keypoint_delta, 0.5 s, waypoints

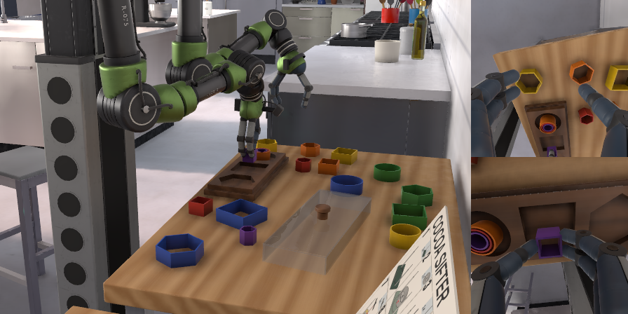R 40 439 1494, -3 100 -2, -32 -2 -95, 25, tips 0 -21 144, 12 21 146, -12 21 146. L 168 366 1768, 0 100 0, 84 0 -54, 74, tips 0 46 146, 12 -45 147, -12 -45 147. Base. Camera 1336, 0 29 96, 100 0 0

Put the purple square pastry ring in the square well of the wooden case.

R501530500493501485503501513t500513496i500488496m500488496 L500500500496500502503500497t500500500i500500500m500500500 B500500500
